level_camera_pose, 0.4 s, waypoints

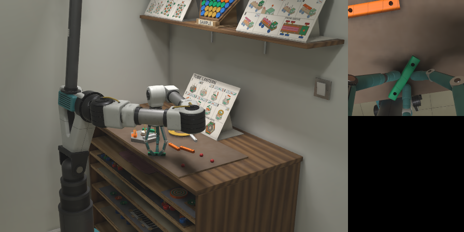R -84 840 1959, 0 100 0, -10 0 -99, 18, tips 0 -17 200, 13 8 199, -11 8 200. Base. Camera 863, 0 32 95, 100 0 0
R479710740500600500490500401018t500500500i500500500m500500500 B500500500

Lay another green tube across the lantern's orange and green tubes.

R476694748500600500501500400000t500507498i494495498m504496497
